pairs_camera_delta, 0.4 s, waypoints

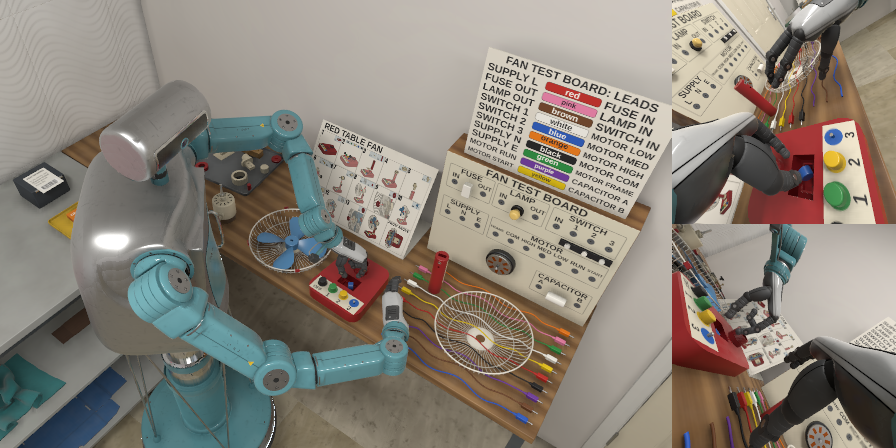R 163 213 1467, 29 4 96, -9 -99 7, 96, tips 15 -12 123, 21 106 124, 4 106 125. L 45 144 1558, -3 70 71, -100 -3 -1, 12, tips 15 -28 124, 15 -66 125, 7 -43 74. Base. Camera 1281, 2 -70 -71

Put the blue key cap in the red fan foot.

R: position x=+0 y=+0 z=+0 thumb thumb_x=+0 thumb_y=+0 thumb_z=+0 index index_x=+0 index_y=+0 index_z=+0 | L: position x=+0 y=+5 z=+7 rotation rx=+0.3 ry=+2.0 rz=+1.5 grip=+1 thumb thumb_x=+0 thumb_y=-1 thumb_z=+0 index index_x=+0 index_y=+1 index_z=+0 middle middle_x=+0 middle_y=+0 middle_z=+0
